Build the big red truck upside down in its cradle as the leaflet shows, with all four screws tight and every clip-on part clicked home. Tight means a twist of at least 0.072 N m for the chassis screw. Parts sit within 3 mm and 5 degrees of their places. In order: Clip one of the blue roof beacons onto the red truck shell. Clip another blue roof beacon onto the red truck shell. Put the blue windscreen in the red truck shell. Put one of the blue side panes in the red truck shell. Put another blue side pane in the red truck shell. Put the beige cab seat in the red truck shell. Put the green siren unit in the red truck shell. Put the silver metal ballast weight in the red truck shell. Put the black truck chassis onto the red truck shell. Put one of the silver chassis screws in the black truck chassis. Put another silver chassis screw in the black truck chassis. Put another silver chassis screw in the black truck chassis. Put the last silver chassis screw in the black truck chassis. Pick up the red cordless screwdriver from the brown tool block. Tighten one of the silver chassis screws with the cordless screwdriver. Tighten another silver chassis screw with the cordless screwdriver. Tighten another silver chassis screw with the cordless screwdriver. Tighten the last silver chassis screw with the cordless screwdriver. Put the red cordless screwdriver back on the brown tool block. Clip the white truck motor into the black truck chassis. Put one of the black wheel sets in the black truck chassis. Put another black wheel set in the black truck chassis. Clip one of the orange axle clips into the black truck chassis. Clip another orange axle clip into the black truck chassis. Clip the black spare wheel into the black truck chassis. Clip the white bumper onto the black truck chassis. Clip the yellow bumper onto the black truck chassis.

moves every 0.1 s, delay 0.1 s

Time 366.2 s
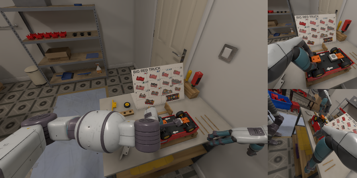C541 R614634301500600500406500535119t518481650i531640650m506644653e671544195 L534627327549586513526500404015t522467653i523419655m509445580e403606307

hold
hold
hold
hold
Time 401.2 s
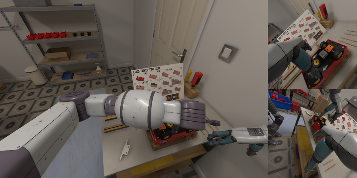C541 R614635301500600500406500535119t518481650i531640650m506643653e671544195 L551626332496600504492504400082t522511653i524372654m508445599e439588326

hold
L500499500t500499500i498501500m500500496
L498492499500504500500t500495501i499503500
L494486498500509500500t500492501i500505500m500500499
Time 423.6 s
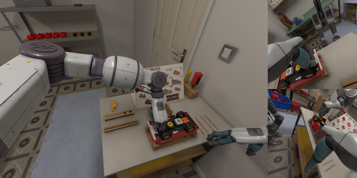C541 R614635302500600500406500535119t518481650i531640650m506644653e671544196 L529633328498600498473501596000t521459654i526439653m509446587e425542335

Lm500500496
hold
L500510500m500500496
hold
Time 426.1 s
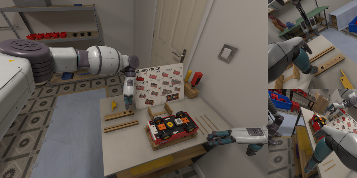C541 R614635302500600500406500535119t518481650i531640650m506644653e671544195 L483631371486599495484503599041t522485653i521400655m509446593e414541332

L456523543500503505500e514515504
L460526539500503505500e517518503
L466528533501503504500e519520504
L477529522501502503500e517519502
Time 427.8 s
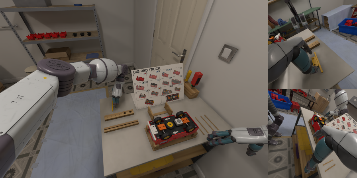C541 R614635301500600500406500535119t518481650i531640650m506644653e671544195 L463654390479598495488503599041t522485653i521400655m509446593e427557334

L500505500501500499500
L500506500
L500506500
L500507500
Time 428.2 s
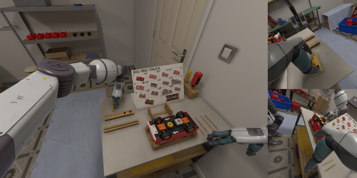C541 R614635301500600500406500535119t518481650i531640650m506644653e671544195 L463656390480598496488502599041t522485653i521400655m509446593e427559333

L500506500
L500505500
L500505500
L500505500
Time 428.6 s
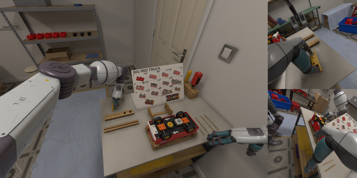C541 R614635301500600500406500535119t518481650i531640650m506644653e671544195 L463659390480598496489502599041t522485653i521400655m509446593e427560333

L500505500
L500504500
L500504500
L500500500
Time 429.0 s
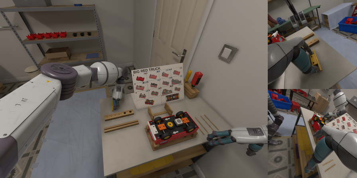C541 R614635302500600500406500535119t518481650i531640650m506644653e671544196 L463660391480598496488501599041t522484653i521400655m509446593e428561333

Lt499500500
hold
hold
hold
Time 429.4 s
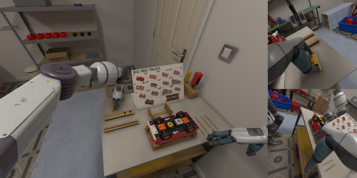C541 R614635301500600500406500535119t518481650i531640650m506644653e671544195 L463660390480598496488502599041t521484653i521400655m509446593e428561333

hold
L500501500
L500503500
L500504500
L500505499
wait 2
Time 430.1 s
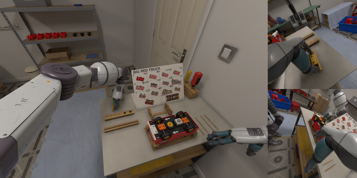C541 R614635302500600500406500535119t518481650i531640650m506644653e671544196 L463660391480598497488501599041t522485653i521400655m509446593e427561333

L499504500
hold
hold
L499504500499500500500t499497500i500503500
Lt499495500i500505500
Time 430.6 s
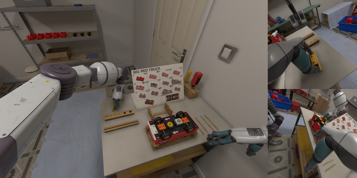C541 R614635302500600500406500535119t518481650i531640650m506643653e671544196 L463660391480598497488500599041t522484653i521400655m509446593e427561333

L499504500500500500500
Li501505500
Lt500496500i501506500
Lt500496500
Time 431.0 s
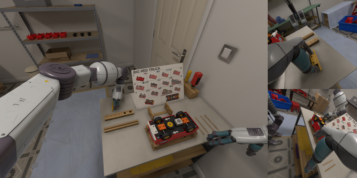C541 R614635302500600500406500535119t518481650i531640650m506644653e671544196 L463660391480598498488500599037t522482653i522403655m509446593e426561333

Li500506500
L499505500t500495500i500506500
Li501507500
Lt500495500i501508500
L500504500t500495500i501508500
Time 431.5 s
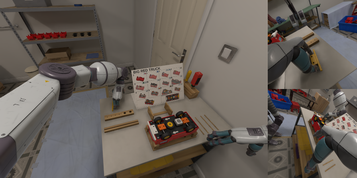C541 R614635302500600500406500535119t518481650i531640650m506644653e671544196 L463660391480598498488500599032t522480654i522407655m509446593e426561333

Li501508499
Lt500496499
Lt500491498i501512497m500500497
Lt500485498i501516497m500501496
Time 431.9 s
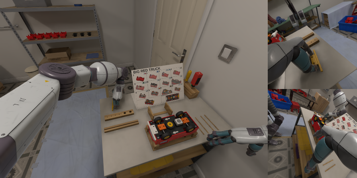C541 R614635302500600500406500535119t518481650i531640650m506644653e671544196 L463660390480598498488500599030t522479653i523411655m509446592e426561333

Li502516497
L499504500t500485498m500500496
L500501501m500500496
Lm500500496e497510498
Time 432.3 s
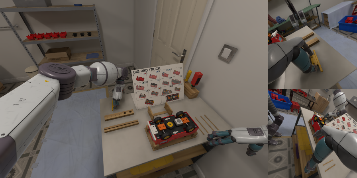C541 R614635302500600500406500535119t518481650i531640650m506644653e671544196 L463660390480598498488500599029t522478653i522412655m509446587e426561333

Lm500500496e495516496
Le495517495
Lt501485498m500500496e497516495
L499500499e497515496
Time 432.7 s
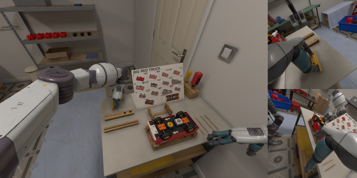C541 R614635302500600500406500535119t518481650i531640650m506644653e671544195 L463660391480598498488500599029t521478653i523412655m509446583e424567331

L499494499t502485498m500499497e495507498
L500486500e493496500
L505475498500497500500e491488501
L511467496500491500500m500499498e489486501
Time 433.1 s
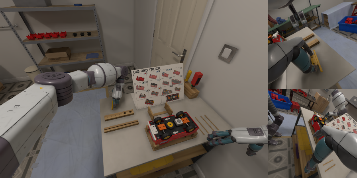C541 R614635301500600500406500535119t518481650i531640650m506643653e671544195 L464655390480598497487500599029t522478653i523412655m509445580e421567331

L524465492500481500500e488488500
L536471486499471500500e487494498
L543475484499466499500e484498496
L544479484499465499500e480499494
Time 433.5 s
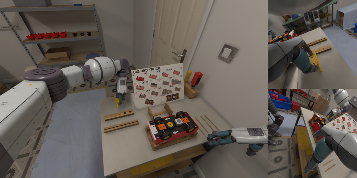C541 R614635302500600500406500535119t518481650i531640650m506644653e671544195 L477642385481598491453499588030t522478653i523412655m509444578e415563330

L545483483499464499500e477506492
L544485483500464499500
L544485483500464498500
L544486483500464498500
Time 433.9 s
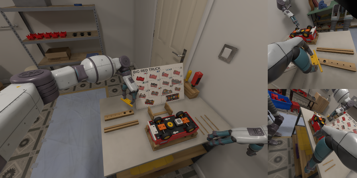C541 R614635301500600500406500535119t518481650i531640650m506644653e671544195 L496635378487598483416498554030t522478653i523412655m509444578e407564327

L545488482500463498500e475498490
L545488482500464498500e478493492
L544489482500465498500e481490494
L543491482501465498500e486487496
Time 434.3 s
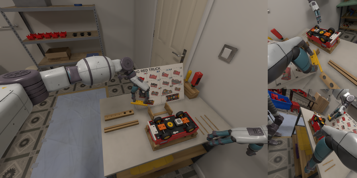C541 R614635301500600500406500535119t518481650i531640650m506644653e671544195 L515630371496598479400497506030t522478653i523412655m509444578e399561325

L540492484501468498500e492482499
L536492485501471498500e498478502
L533495485500473498500e503477505
L533494486501474498500e508483506
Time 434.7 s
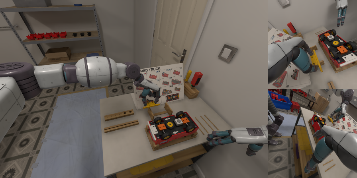C541 R614635301500600500406500535119t518481650i531640650m506644653e671544195 L530627365506598480407498463030t522478653i523412655m509444578e399552326

L532494486501475499500e511501504
L532495485500475499500e514521503
L535496485500473500500e521535503
L538497485501470500500e532534506
